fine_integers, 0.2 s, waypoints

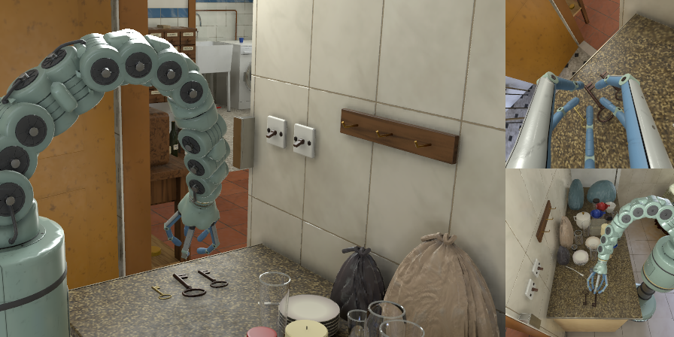R 537 189 1020, 20 58 -79, -13 -78 -61, 43, tips 0 -29 191, 27 -9 191, 16 22 191, -16 22 191, -27 -9 191. Camera -254 -1171 1654, 56 78 -27, 82 -58 3
53659,18867,102017,-24763,2432,-1911,4329,0,-2855,19129,2662,-865,19112,1615,2223,19113,-1617,2225,19114,-2664,-866,19117

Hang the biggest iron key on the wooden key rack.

53627,20725,98091,-23739,1564,-934,4435,0,-2918,19150,2743,-934,19130,1703,2280,19131,-1704,2282,19132,-2741,-933,19133
